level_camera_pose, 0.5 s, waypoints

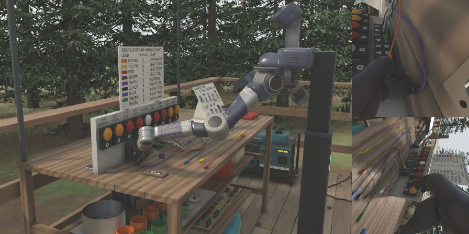R 408 267 2143, -63 71 32, -46 0 -89, 96, tips 15 -12 123, 21 106 124, 4 106 125, -13 107 122, -28 104 102. L -181 542 1540, -56 79 25, -41 0 -91, 0, tips 13 -43 125, 17 -51 126, 6 -44 65, -10 -41 58, -21 -40 52. Base. Camera 556, 0 20 98, 100 0 0
R602567786437571532454500411096t500500500i500500500m500500500r500500500l500500500 L455635635444579525459500409000t500500500i500500500m500500500r500500500l500500500 B500500500

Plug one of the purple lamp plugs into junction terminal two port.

R602567786437571533454500411096 L461636634441579518470499405000t504481493i503518492m500499498r499498498l500499499
